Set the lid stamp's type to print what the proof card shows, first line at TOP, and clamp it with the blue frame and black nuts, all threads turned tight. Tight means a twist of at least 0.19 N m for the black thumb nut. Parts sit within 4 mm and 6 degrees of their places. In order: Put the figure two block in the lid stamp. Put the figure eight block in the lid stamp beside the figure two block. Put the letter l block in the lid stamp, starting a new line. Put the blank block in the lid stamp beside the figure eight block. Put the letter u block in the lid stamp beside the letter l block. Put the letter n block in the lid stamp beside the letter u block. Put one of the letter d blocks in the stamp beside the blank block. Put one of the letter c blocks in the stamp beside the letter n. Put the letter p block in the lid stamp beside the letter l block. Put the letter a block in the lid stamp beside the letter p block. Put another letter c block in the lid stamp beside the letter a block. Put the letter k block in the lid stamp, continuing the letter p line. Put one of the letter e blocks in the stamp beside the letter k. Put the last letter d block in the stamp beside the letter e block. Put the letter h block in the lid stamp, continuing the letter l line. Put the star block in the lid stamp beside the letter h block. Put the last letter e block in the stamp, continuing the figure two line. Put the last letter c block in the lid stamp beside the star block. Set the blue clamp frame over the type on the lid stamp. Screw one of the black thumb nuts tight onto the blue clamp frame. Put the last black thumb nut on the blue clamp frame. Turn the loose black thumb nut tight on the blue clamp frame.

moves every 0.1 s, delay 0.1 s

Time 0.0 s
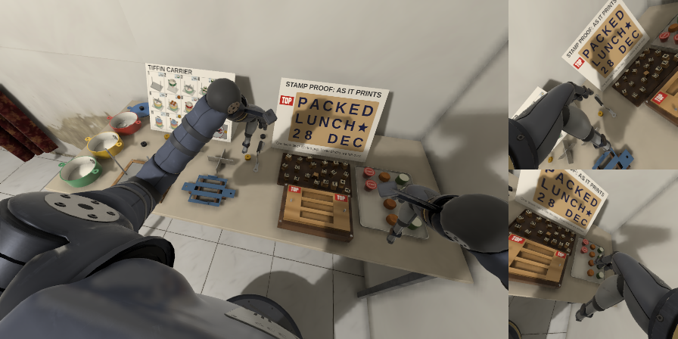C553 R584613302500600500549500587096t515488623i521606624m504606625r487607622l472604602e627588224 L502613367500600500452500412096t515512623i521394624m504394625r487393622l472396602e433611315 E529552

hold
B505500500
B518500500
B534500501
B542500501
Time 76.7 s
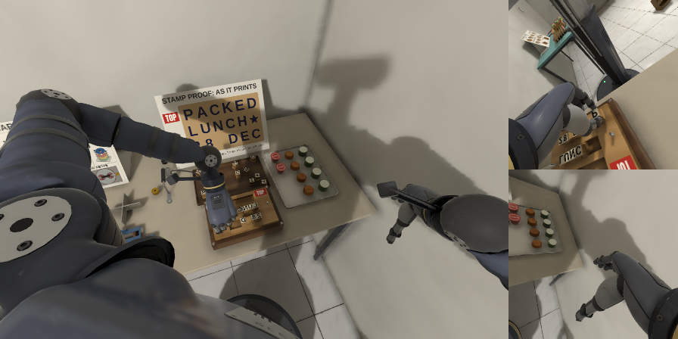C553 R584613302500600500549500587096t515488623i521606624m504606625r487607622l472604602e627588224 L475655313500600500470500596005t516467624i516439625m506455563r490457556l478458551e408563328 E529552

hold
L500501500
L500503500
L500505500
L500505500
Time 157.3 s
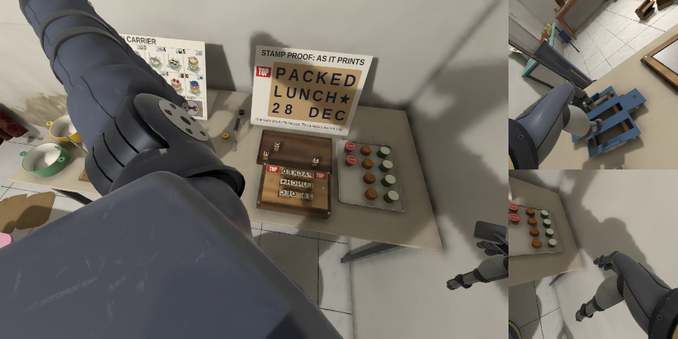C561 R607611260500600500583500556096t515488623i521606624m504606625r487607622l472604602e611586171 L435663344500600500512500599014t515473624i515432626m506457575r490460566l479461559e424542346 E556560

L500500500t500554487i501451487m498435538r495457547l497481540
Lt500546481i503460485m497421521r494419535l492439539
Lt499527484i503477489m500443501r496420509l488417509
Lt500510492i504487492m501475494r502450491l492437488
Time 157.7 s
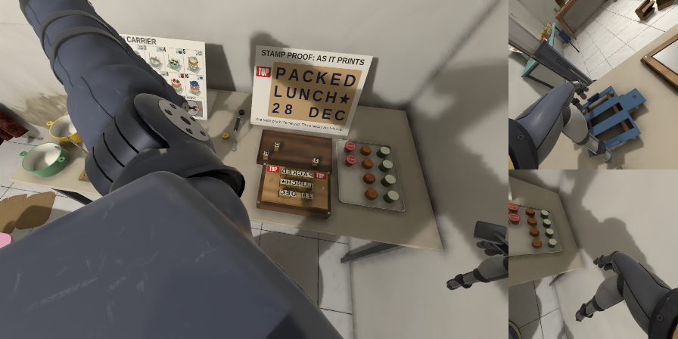C561 R607611260500600500583500556096t515488623i521606624m504606625r487607622l472604602e611586171 L435663344500600500512500599096t515530612i517380613m503387615r485402616l473424606e424542346 E556560

Lt501504496i503493495m501489495r503481491l499472483
Lt501502498l502492492
L501505499t500497503i501505504m500502503r501504504l503500500
L501513499i501505504m500504504
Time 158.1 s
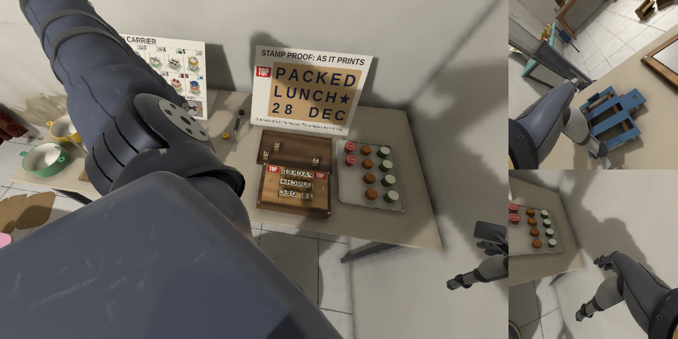C561 R607611260500600500583500556096t515488623i521606624m504606625r487607622l472604602e611586171 L435663344500600500512500599096t515536607i520371607m504370608r487370605l470378587e424542346 E556560

L501518499t500496504i500504504m500505504r500505504
L500518499t500497502i500499500m500499500
L500513500t500496502i500502501m500501500r500501501
L500508500t500499501i500502502m500502502
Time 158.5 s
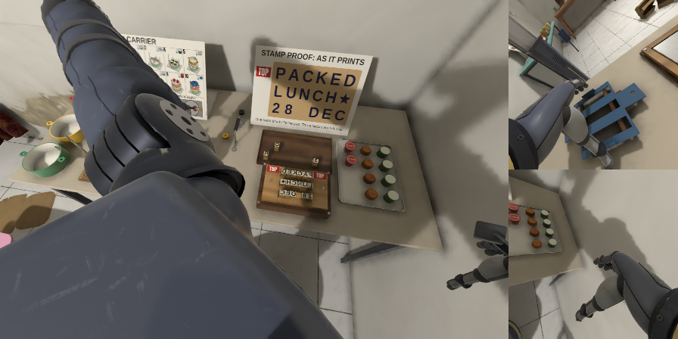C561 R607611260500600500583500556096t515488623i521606624m504606625r487607622l472604602e611586171 L436670344500600500512500599096t515531611i521375611m504374612r487375610l471380589e426548348 E556560

L500504500t500498501i500503502m500502501
Lt500493504i500505503m500503501
Lt500501500i500501501m500501500
Lt500497502i500503502m500501501r500506504l501505505
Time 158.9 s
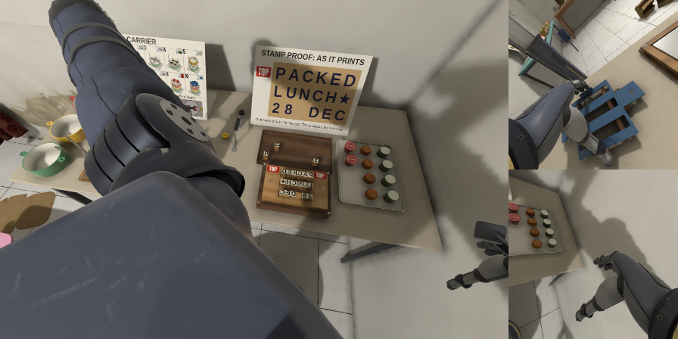C561 R607611260500600500583500556096t515488623i521606624m504606625r487607622l472604602e611586171 L436671344500600500512500599096t515527614i521380614m504377614r487376611l471380589e427550349 E556560

Li500501501
Lt500496502i500503501m500501501r500506504l501505505
Lt500501500i500502502m500502502
Lt500496503i500506505m500510508r500504503l500505504
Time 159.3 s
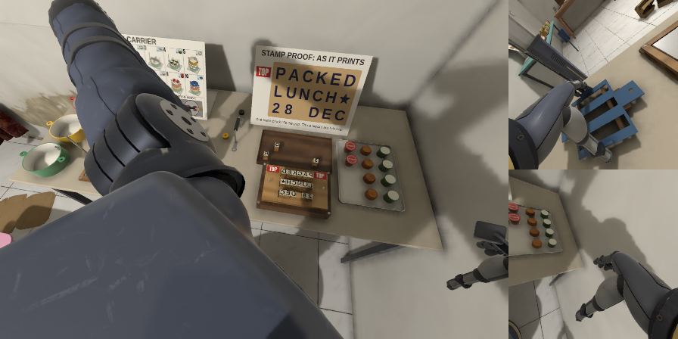C561 R607611260500600500583500556096t515488623i521606624m504606625r487607622l472604602e611586171 L436671344500600500512500599096t515525615i521381615m504378615r487382615l472385595e427549349 E556560

Lt500493505i500499500m500499500r500500501l500501500
Lt500491503i500503500m500500498
Lt501485505i500507501m500500497r500499499
Li500510503
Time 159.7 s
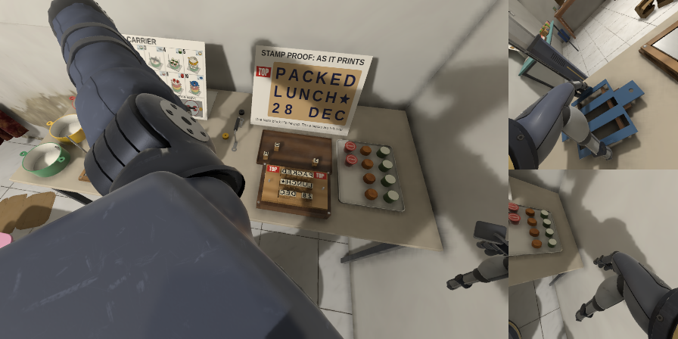C561 R607611260500600500583500556096t515488623i521606624m504606625r487607622l472604602e611586171 L436671344500600500512500599096t515521618i521381616m504380616r487383616l472387595e427549349 E556560

Lt500486504i500513505m500505502r500502501l500501502
L500500499t500487504
hold
hold
L500491500t501486505
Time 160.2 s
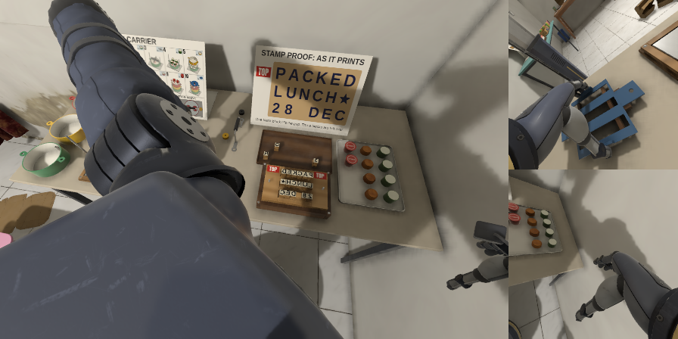C561 R607611260500600500583500556096t515488623i521606624m504606625r487607622l472604602e611586171 L436671344500600500512500599096t515520618i521383616m504382617r488384617l472388597e427549349 E556560

L501480500
L508463499
L519452496
L535457493
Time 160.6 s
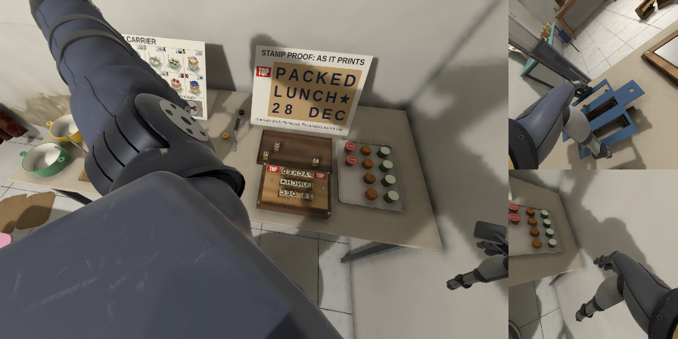C561 R607611260500600500583500556096t515488623i521606624m504606625r487607622l472604602e611586171 L437663343500600500512500599096t515520618i521383616m504383617r488385617l472388597e424543346 E556560

L549470491500501500500
L557484491t500487504i499512505m500502501
L560494491
L561499490
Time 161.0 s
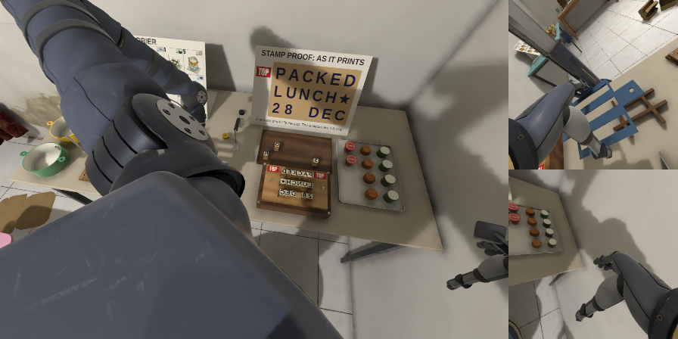C561 R607611260500600500583500556096t515488623i521606624m504606625r487607622l472604602e611586171 L459649340500600500513500599096t515520618i521383616m504382617r488385617l472388597e424541346 E556560

L561500489500500499500
L561500488
L561499488501501500500
L561499489
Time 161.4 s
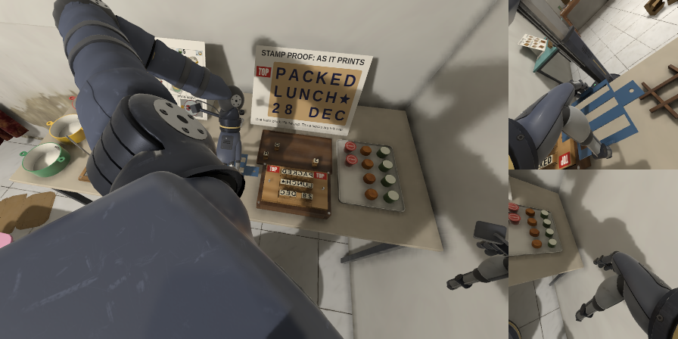C561 R607611260500600500583500556096t515488623i521606624m504606625r487607622l472604602e611586171 L482649336500600500513500599096t515520618i521383617m504382617r488385617l472388597e430551351 E556560

L561500490
L561500490500500499500
L561501489t500488504i499513505e546531510
L560502489e551527508
